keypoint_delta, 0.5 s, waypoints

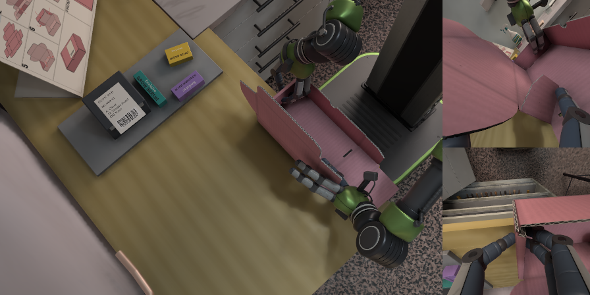R 62 1077 487, -23 93 -28, 68 -5 -73, 3, tips 0 -7 141, 12 14 143, -12 12 148. L 115 1038 285, -67 14 73, 50 81 31, 126, tips 0 75 145, 12 -74 146, -12 -74 147. Base. Camera 1996, -8 95 31, 100 9 0

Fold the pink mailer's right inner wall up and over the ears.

R500498498502499495496499501t500523487i500491497m500476487 L498490499478497491506481495t500522488i500500501 B500500500
